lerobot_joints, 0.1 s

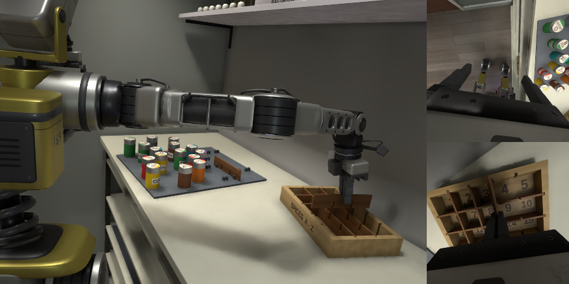R joints 80 122 -91 67 -86 75 32, 55 -770 95, 1 -18 -98, -100 -5 0, 4. L joints 117 20 -91 93 -64 97 -106, 402 37 272, 0 0 -100, 0 -100 0, 110. Torso joints 393. Base. Camera -685 -275 444, 95 -16 -27, -14 -99 10
{"right_j1.pos": 79.8, "right_j2.pos": 122.4, "right_j3.pos": -91.1, "right_j4.pos": 66.6, "right_j5.pos": -86.4, "right_j6.pos": 74.5, "right_j7.pos": 32.0, "right_grip.pos": 3, "left_j1.pos": 117.3, "left_j2.pos": 20.1, "left_j3.pos": -91.4, "left_j4.pos": 92.5, "left_j5.pos": -63.9, "left_j6.pos": 96.7, "left_j7.pos": -106.3, "left_grip.pos": 100, "t1.pos": 392.9, "forward.pos": 0.0, "left.pos": 0.0, "turn_left.pos": 0.0}

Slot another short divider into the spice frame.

{"right_j1.pos": 81.6, "right_j2.pos": 122.0, "right_j3.pos": -92.0, "right_j4.pos": 66.1, "right_j5.pos": -87.4, "right_j6.pos": 74.7, "right_j7.pos": 31.8, "right_grip.pos": 0, "left_j1.pos": 117.4, "left_j2.pos": 20.0, "left_j3.pos": -91.3, "left_j4.pos": 92.3, "left_j5.pos": -63.8, "left_j6.pos": 96.8, "left_j7.pos": -106.3, "left_grip.pos": 100, "t1.pos": 391.9, "forward.pos": 0.0, "left.pos": 0.0, "turn_left.pos": 0.0}
